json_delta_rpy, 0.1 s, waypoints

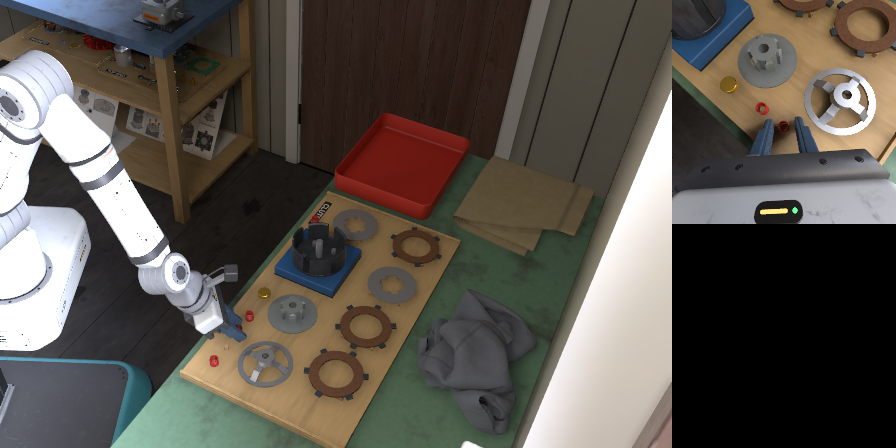R 539 -123 30, 52 17 -84, 30 -95 0, 30. Base. Camera 683 -1056 1188, 3 73 -68, 100 1 5

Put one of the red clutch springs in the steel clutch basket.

{"arm": {"position": {"x": 0.2, "y": 0.2, "z": 1.0}, "rotation": {"roll": -0.2, "pitch": -0.7, "yaw": 0.0}, "grip": 0.22}, "base": {"forward": 0.4, "left": 0.0, "turn_left": 0.0}}
